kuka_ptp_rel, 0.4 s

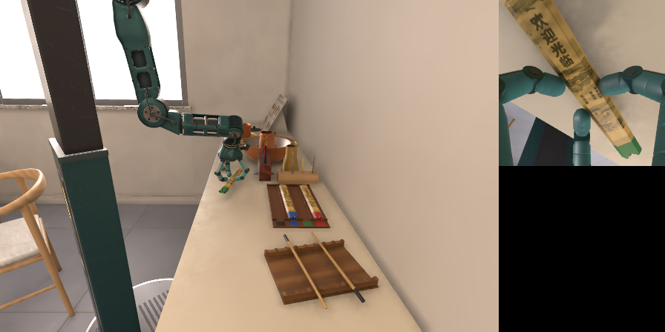R joints 29 -1 86 40 -88 84, 364 -76 36, 0 0 -100, -42 -91 0, 37, tips 0 -27 135, 24 14 136, -22 13 135. Torso joints 833. Base. Camera -212 -864 460, 61 71 -35, 76 -65 1

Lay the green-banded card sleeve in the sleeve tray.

PTP_REL {A1 0.07, A2 -0.42, A3 3.74, A4 0.03, A5 -2.62, A6 2.09}
GRIP(21.9)
